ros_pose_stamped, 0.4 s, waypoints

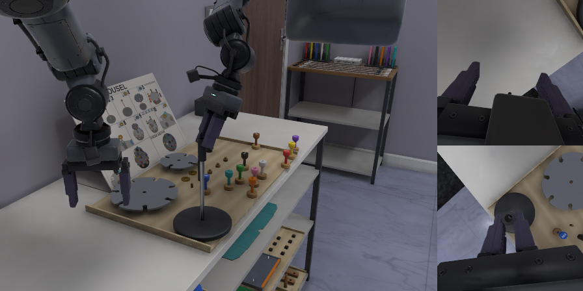R 285 -21 1059, 26 33 -91, 79 -62 0, 18. L 425 207 1000, 0 0 -100, -92 -40 0, 94. Base. Camera -46 821 1420, 31 -87 -38, -94 -34 0
right_pose: {position: {x: 0.2848, y: -0.0214, z: 1.0594}, orientation: {x: -0.878, y: -0.427, z: -0.195, w: 0.095}}
right_gripper: {position: 0.0183}
left_pose: {position: {x: 0.4253, y: 0.2071, z: 0.9997}, orientation: {x: 0.837, y: -0.547, z: -0.001, w: 0.000}}
left_gripper: {position: 0.0940}
base: {forward: 0.0000, left: 0.0000, turn_left: 0.000}

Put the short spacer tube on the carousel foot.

right_pose: {position: {x: 0.2849, y: -0.0209, z: 0.9467}, orientation: {x: -0.878, y: -0.427, z: -0.196, w: 0.095}}
right_gripper: {position: 0.0003}
left_pose: {position: {x: 0.4256, y: 0.2070, z: 1.0000}, orientation: {x: 0.837, y: -0.546, z: -0.001, w: 0.000}}
base: {forward: -0.0001, left: 0.0002, turn_left: 0.000}
